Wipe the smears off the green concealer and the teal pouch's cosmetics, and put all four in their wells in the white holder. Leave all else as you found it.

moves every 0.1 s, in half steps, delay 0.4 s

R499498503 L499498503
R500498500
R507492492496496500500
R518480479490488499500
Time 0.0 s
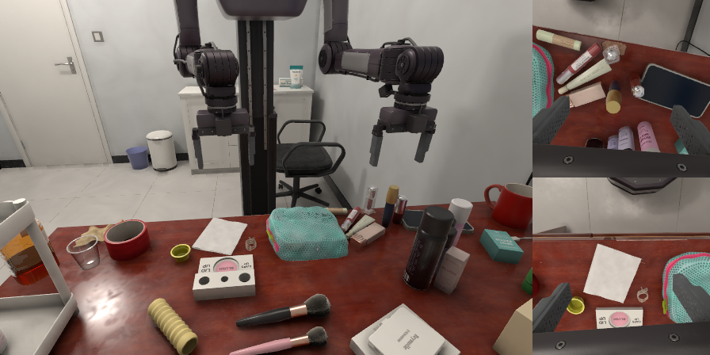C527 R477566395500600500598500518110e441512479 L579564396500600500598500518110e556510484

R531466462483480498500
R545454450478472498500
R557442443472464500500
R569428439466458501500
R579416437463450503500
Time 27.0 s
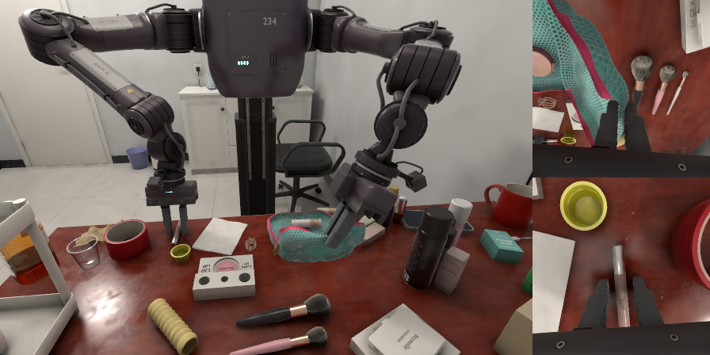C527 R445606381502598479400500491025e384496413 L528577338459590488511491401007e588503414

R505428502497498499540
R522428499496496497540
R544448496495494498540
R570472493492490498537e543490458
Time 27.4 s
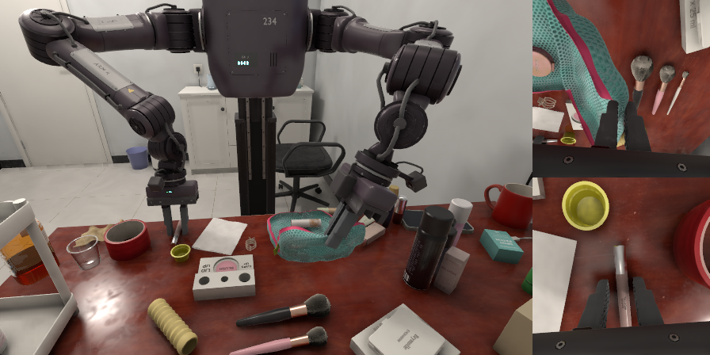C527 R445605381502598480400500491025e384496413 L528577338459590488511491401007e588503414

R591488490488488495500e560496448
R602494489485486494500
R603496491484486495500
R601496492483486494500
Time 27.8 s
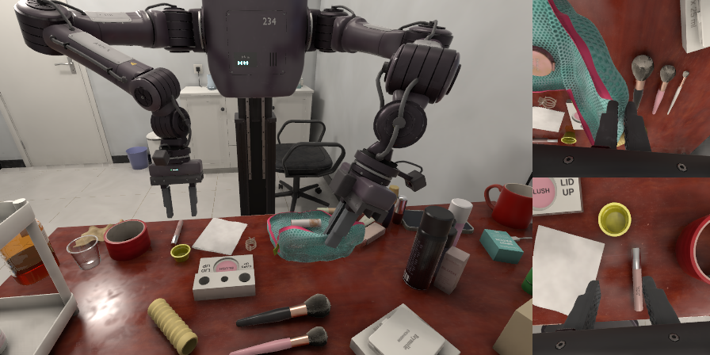C527 R452591380504597476401501487052e383491413 L528576338459590487511491401007e588503414

R599496493484486493500
R601494492485486494500e580510467
R601496492484486495500e586506470
R600494490482486496500e582510475
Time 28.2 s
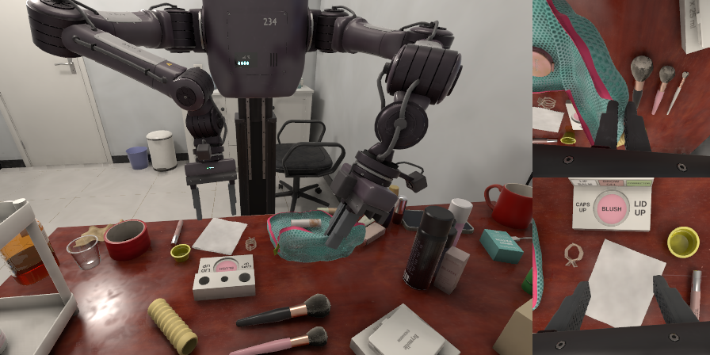C527 R475590377511593466403503477068e398491402 L528577338459590488511491401007e588503414

R598494491482486496500
R598494491484488495500
R592496492485488497500
R555496496490492499500
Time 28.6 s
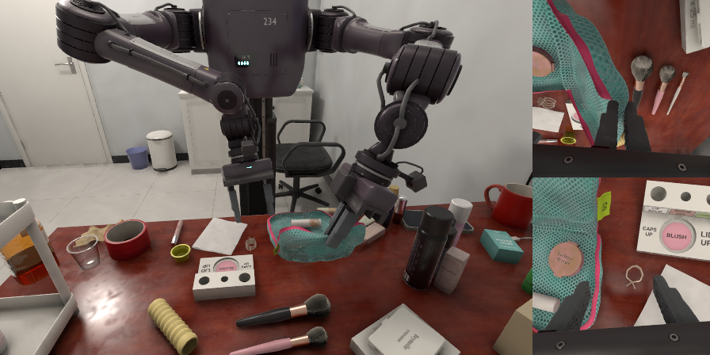C527 R497590374518588456406503466068e416494394 L528577338459590488511491401007e588503414

R517496502
hold
hold
hold
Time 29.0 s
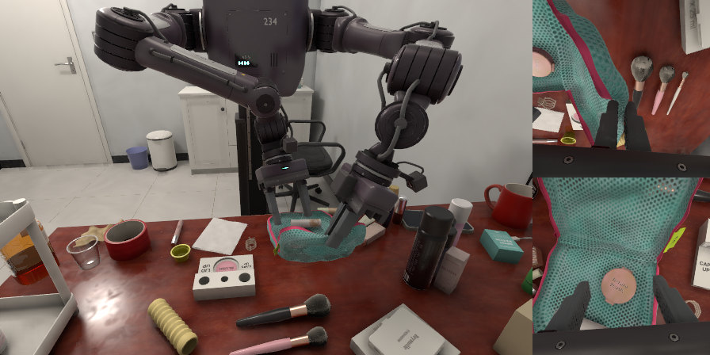C527 R518589372524582448410500457068e434497391 L528577338459590488511491401007e588503414

hold
R497500502
hold
hold
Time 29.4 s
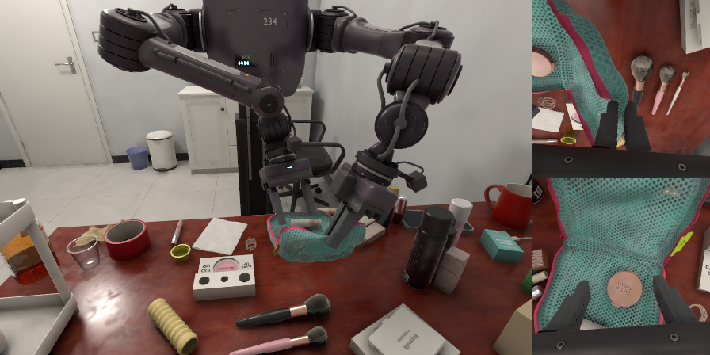C527 R519589372525582448410500457068e435498391 L528577338459590488511491401007e588503414

hold
R501526490
R503552480
R503552485499502498500
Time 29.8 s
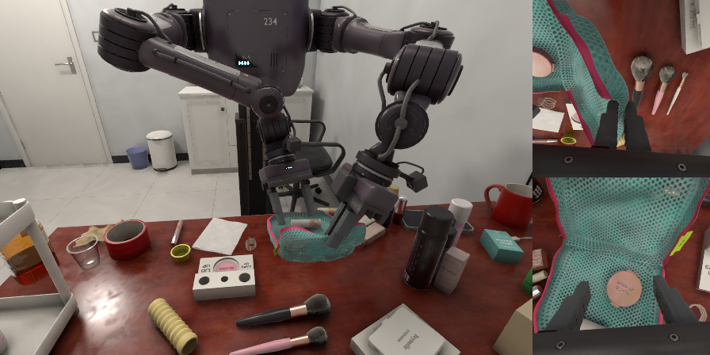C527 R519589372525582448410500457068e435498391 L528577338459590488511491401007e588503414

R501540493
R500532500500500500500
R499528503
R499514503
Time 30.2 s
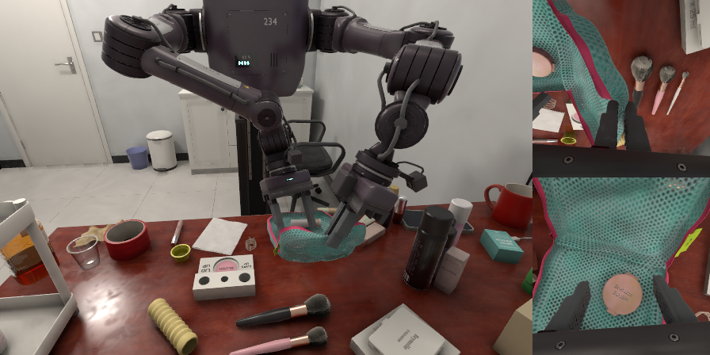C527 R519595369524582448410500457068e436501391 L528577338459590488511491401007e588503414

hold
R497500502
R497500502500500500460
R498498501500500500460
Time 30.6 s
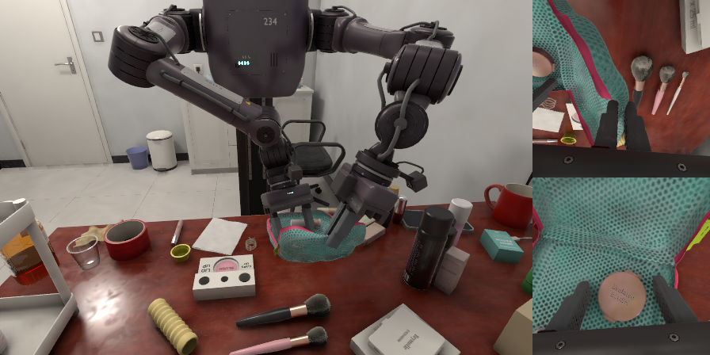C527 R520603368524582448410500457068e438505392 L528577338459590488511491401007e588503414

R498498501500500500460e503494498
hold
hold
R499498503499500498460
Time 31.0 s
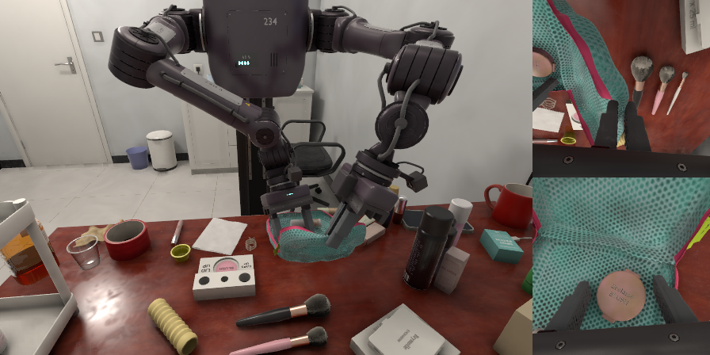C527 R519604368524582448410500457068e438505392 L528577338459590488511491401007e588503414

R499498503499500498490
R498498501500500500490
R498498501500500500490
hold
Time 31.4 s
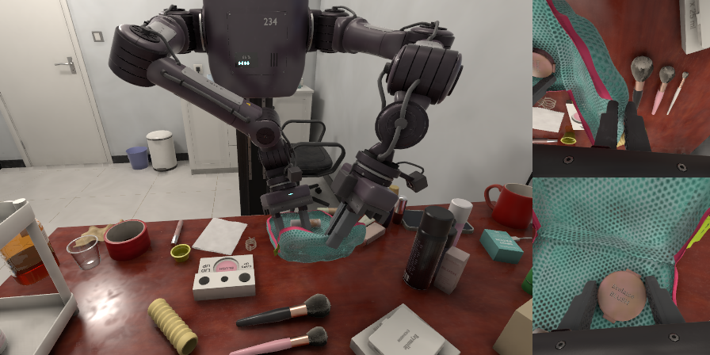C527 R519604368524582448410500457051e438504392 L528577338459590488511491401007e588503414

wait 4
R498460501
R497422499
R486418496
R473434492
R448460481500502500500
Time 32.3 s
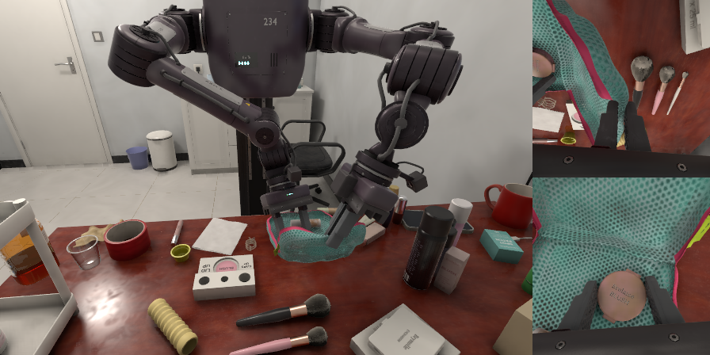C527 R519604368525582448410500457051e438504392 L528577338459590488511491401007e588503414

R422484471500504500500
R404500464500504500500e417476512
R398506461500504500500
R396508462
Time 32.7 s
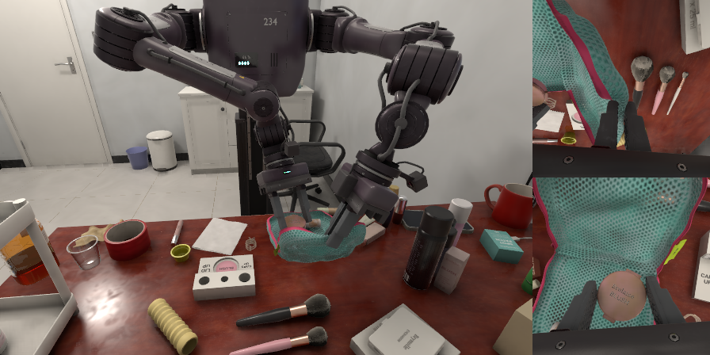C527 R517588367525582448410500457052e432496391 L528577338459590488511491401007e588503414

R396510462500504500500
R398510461
R398508461500504500500
R396508462e429506545
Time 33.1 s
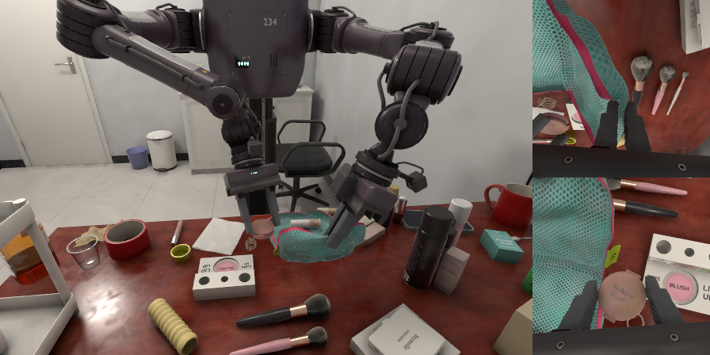C527 R500587360523582447409500460051e414491394 L528577338459590488511491401007e588503414

R398510461500504500500e438512544
R403514462500504500500e448518543
R415520467500504500500e461524536
R443538479
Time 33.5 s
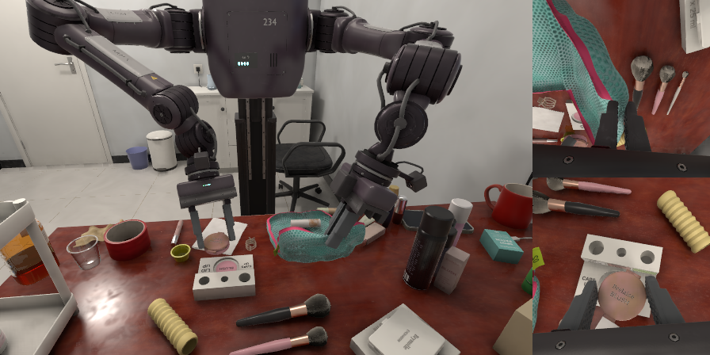C527 R474589351522582447407500462051e396490403 L528577338459590488511491401007e588503414

R473556492
R492550498
R498536501500500500515
R501516502
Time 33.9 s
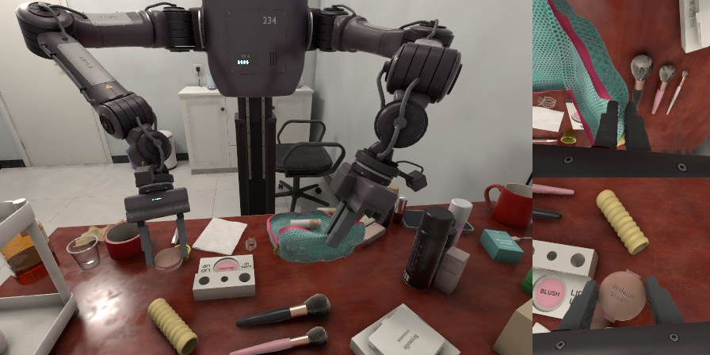C527 R452592342521582447406501465051e383493413 L528576338459590487511491401007e588503414

hold
R500504504501500502500
hold
hold
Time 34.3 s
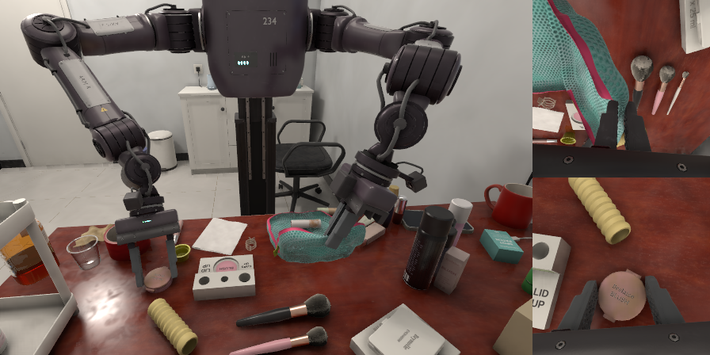C527 R448603341520582447406501465051e384498413 L528577338459590488511491401007e588503414

hold
hold
hold
hold
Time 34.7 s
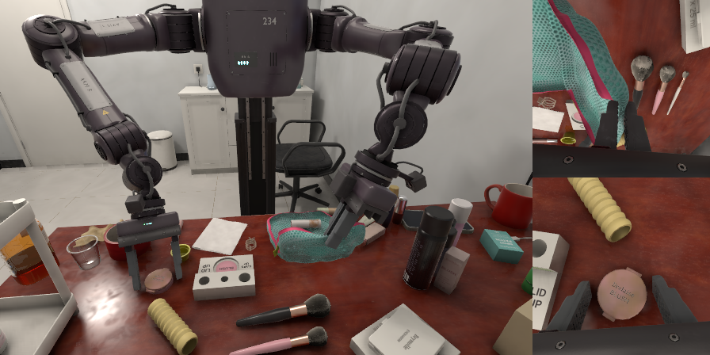C527 R448604341520582447406500465066e385499412 L528577338459590488511491401007e588503414

hold
hold
R502498503
R504498503
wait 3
R501458502
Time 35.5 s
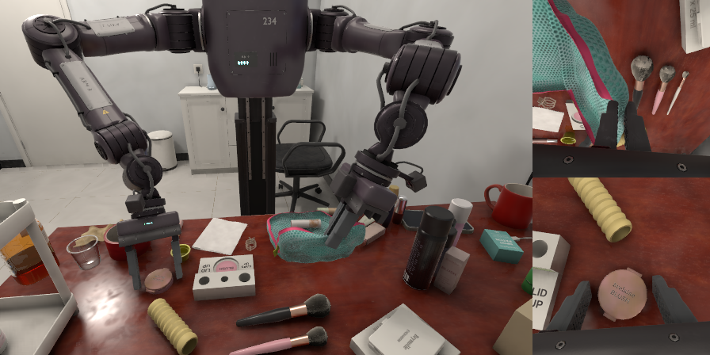C527 R448604341520582447406500465066e385499412 L528577338459590488511491401007e588503414

R506422506501504497469
R521426518508514489500
R541452532517524481500
R564478544526538472500e522498478
R579496552532548466500e535510469
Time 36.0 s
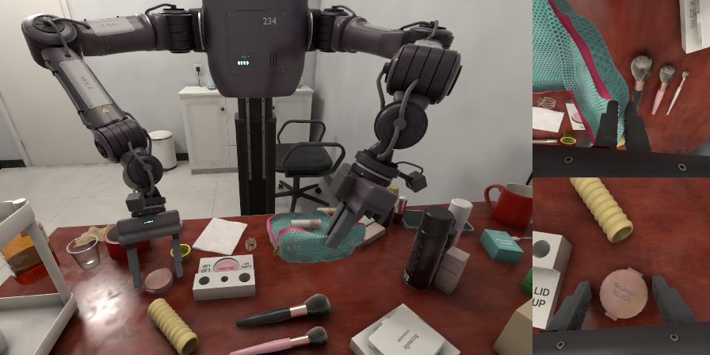C527 R449601341520582447406500465066e384497413 L528577338459590488511491401007e588503414

R587502557536550466500e536516466
R586502560537552468500e543520467
R586502560538554470500e546524467
R586504560537556472500e549530468
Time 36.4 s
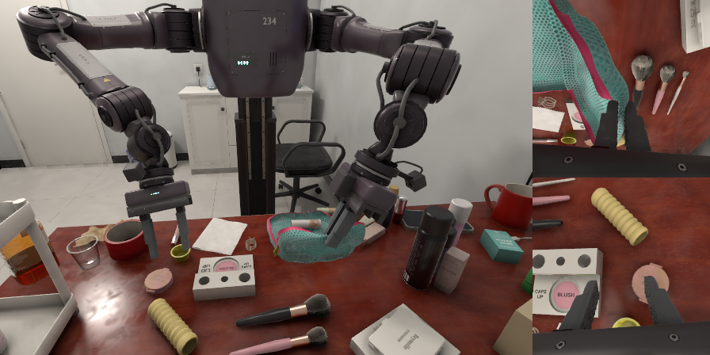C527 R458589347523585452403517484042e383494413 L528577338459590487511491401007e588503414

R583502559538556474500e546528472
R583500559539556476500
R583502559541556479500
R583502559542556481500
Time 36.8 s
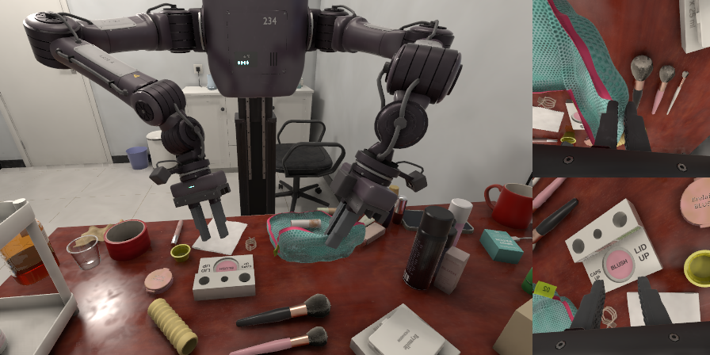C527 R477590359529590467413539530035e392498406 L528576338459590488511491401007e588503414

R585500558543556483500
R583500559544556484500
R583500559544556489500e562536488
R579500554541550491500e560532492
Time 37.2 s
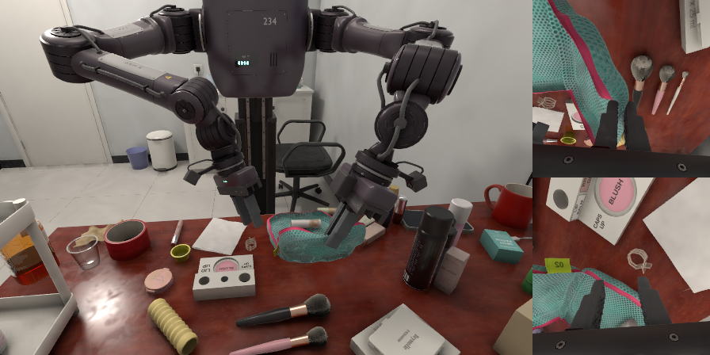C527 R496591372534592481444537574035e402505401 L528577338459590488511491401007e588503414

R549498534525532495500
hold
hold
R496500500
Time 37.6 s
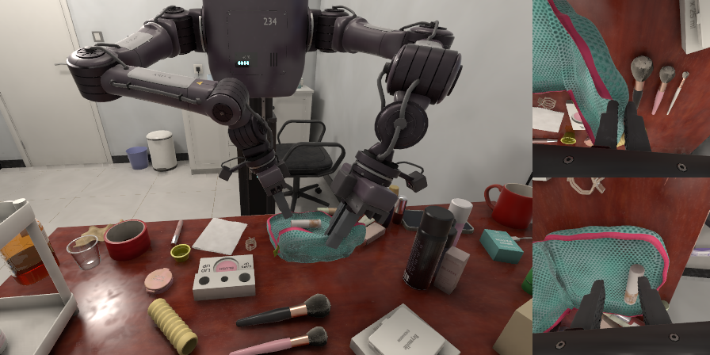C527 R515591384540592496485511598035e415514398 L528577338459590488511491401007e588503414

hold
hold
hold
R497500502
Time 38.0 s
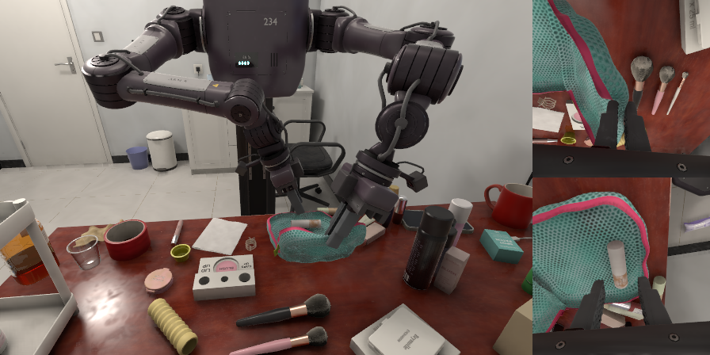C527 R522591389542591500500500600035e420517397 L528577338459590488511491401007e588503414

hold
hold
R498498501
hold
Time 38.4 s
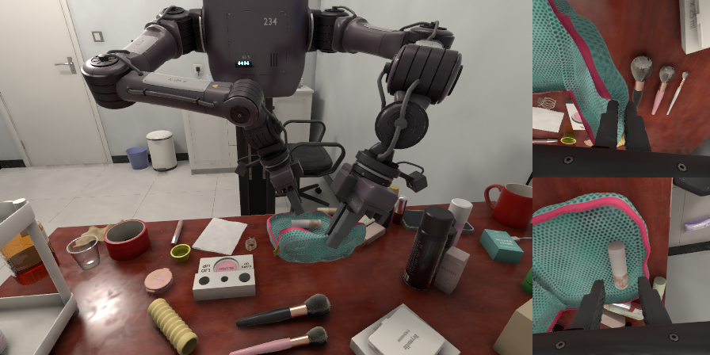C527 R522592388542591500499500600035e420517397 L528577338459590488511491401007e588503414

R499514498501500497500
R498540497501498497500
R496550497
R498538501
R499528503
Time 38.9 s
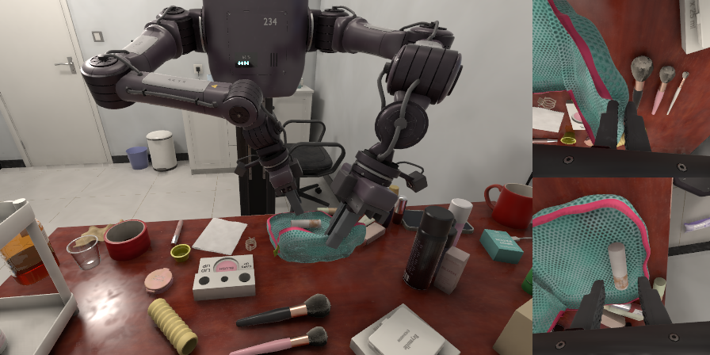C527 R521592388542591500499500600035e419517397 L528577338459590488511491401007e588503414

R498522501
R498518501
hold
hold
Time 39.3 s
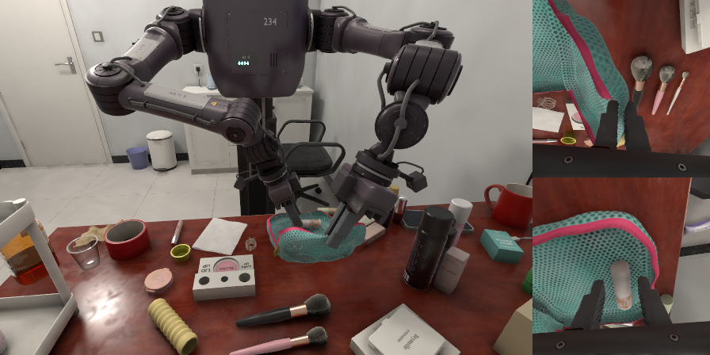C527 R521601388543590501498500600035e420521399 L528577338459590488511491401007e588503414

R498498501500500500490
R498498501500500500465
hold
hold
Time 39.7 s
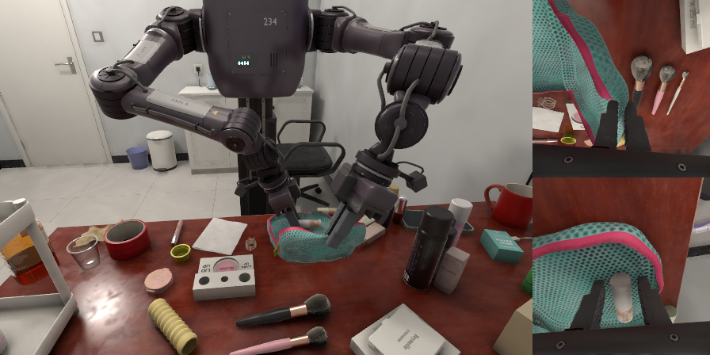C527 R521605388543590501498500600035e420523400 L528577338459590488511491401007e588503414

hold
hold
hold
hold
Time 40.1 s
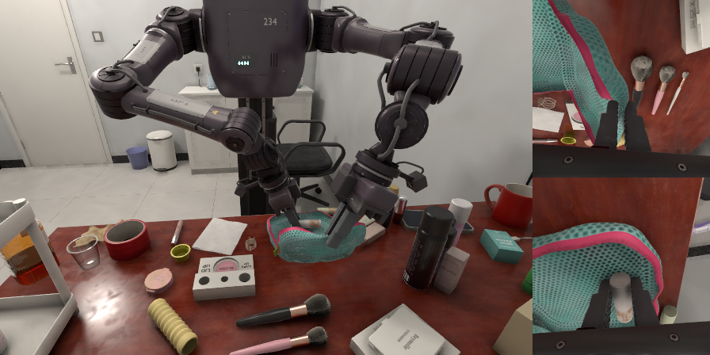C527 R521605388543590501498500600020e420523399 L528577338459590488511491401007e588503414

R499460503
R497422504500498500500e492462486
R487414501499490498500
R472424500497480495500
R449440494495466491500
R426454491492452486500 L497494506
R414462489491442480500 L492478527
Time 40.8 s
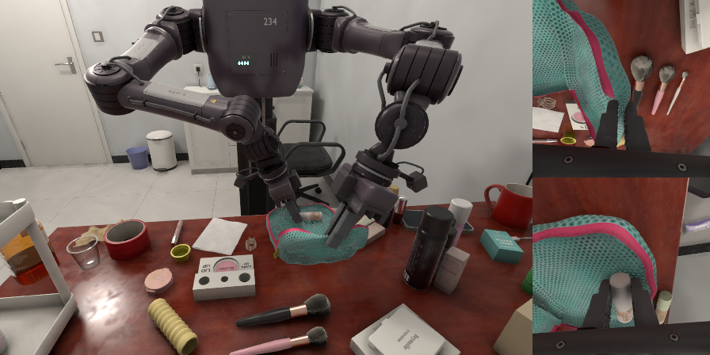C527 R521596388543590501498500600019e419519398 L528577338459590488511491401007e588503414

R407466490489438476500 L490460552497500499500
R406466488485440474500 L491460565493500499500
R406466488482442471500 L492472571487500498500
R406468488482442469500e451466532 L492484571480500497500e554502552
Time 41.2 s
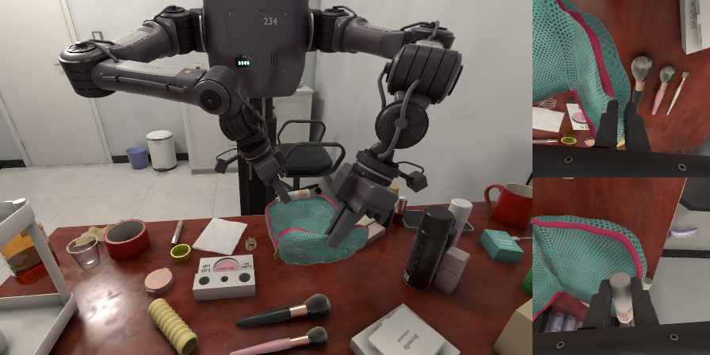C527 R513584387546588507478504597019e406511400 L528577338459590488511491401007e589503414

R407468486481442467500 L491492569476500498500
R407466486479446463500 L491500569476502498500
R408466487478448462500 L489508570473502497500
R405466487476448461500 L491518569471500498500
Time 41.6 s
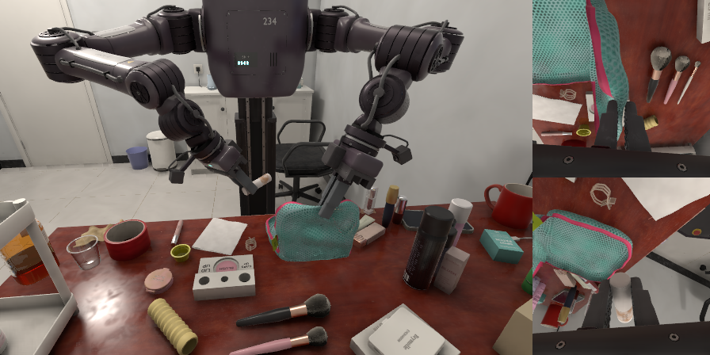C527 R489575384557579523436525573019e389504409 L526569351460590482511486402007e600503422

R408466487477452458500 L492524567473500497500
R414468489477456458500e518454479 L492528559474502499500
R419472490478460460500e535442464 L493534552474502499500
R445478492484474472500 L495540549474500499500
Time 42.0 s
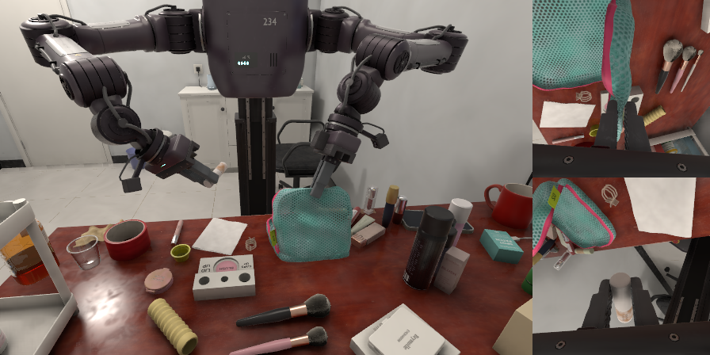C527 R468568380564567537424553536019e382498415 L524569367462585465510466406007e611505436

R479490496 L492548548473500497500
R499498503497496499500 L494550542473500497500e503540546
L497550536474500499500e495546537
L500546525476500498500
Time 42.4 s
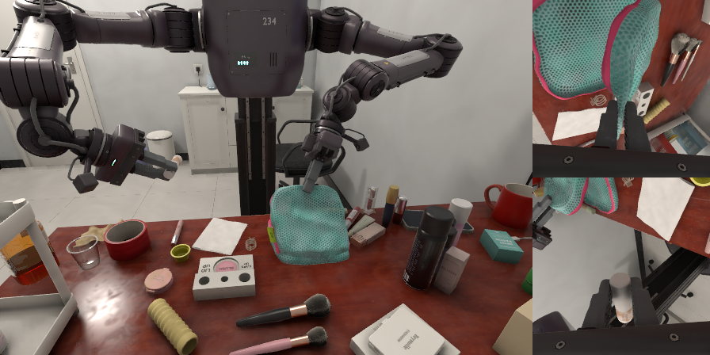C527 R448561378570553548439579500019e384488413 L523576380463577448509448415007e617508449

L499540514478500498500
L500536509481500499500
L500534509483498498533
L499522507487498498500
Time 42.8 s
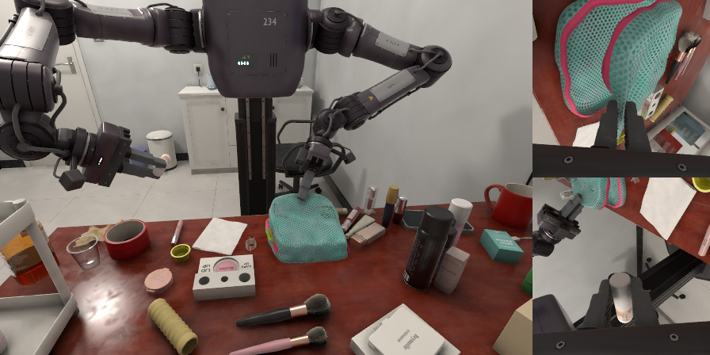C527 R445559377570552549443582494019e386486411 L522587389464567435508432427007e618516459

L499508503
hold
hold
hold
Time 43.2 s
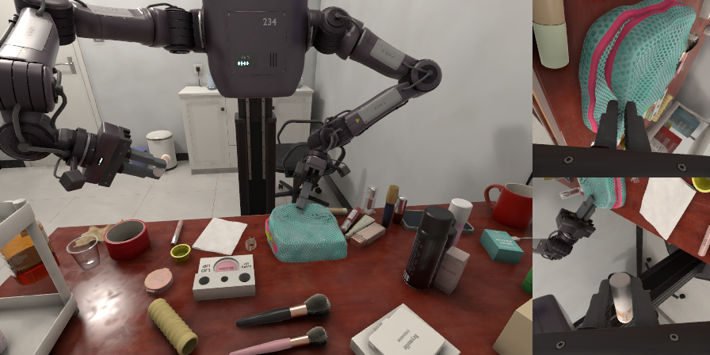C527 R445560377570552550443582494019e386486411 L522596392466557426507423437007e614525460

L499498503
hold
hold
hold
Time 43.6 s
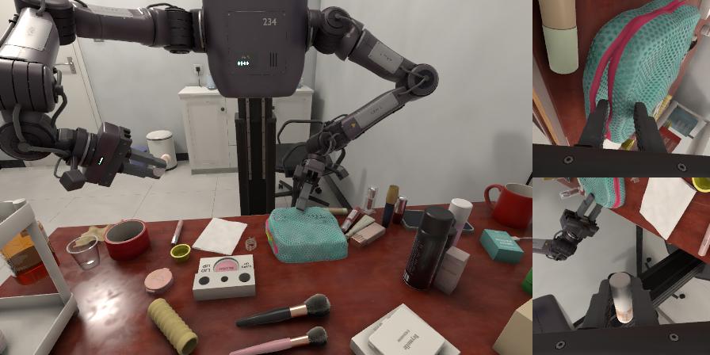C527 R445560377570552550443582494019e386486411 L522597392466556424507421439035e614527460

hold
hold
R502498503
R503498505
hold
R502498503
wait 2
